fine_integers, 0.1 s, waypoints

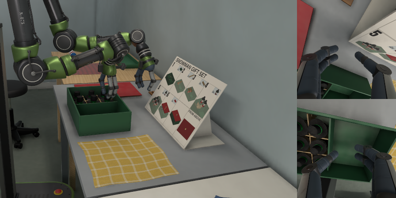R 391 -32 129, 0 0 -100, 48 -88 0, 37, tips 0 -28 145, 12 27 147, -12 26 147. L 581 108 114, 0 -1 -100, 59 -81 1, 38, tips 0 28 145, 12 -27 147, -12 -27 147. Base. Camera 328 -1349 636, 17 91 -37, 98 -15 8
39141,-3224,12920,30426,7707,-31,3749,0,-2794,14542,1151,2680,14657,-1151,2649,14693,58103,10780,11420,29773,9755,26,3802,0,2814,14520,1151,-2697,14651,-1152,-2698,14651,0,0,0

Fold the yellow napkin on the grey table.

39159,-3238,12907,30462,7645,6,3759,0,-2801,14538,1151,2688,14651,-1152,2658,14687,58121,10762,11409,29785,9755,30,3732,0,2821,14516,1151,-2708,14645,-1152,-2709,14645,526,-5291,-1236
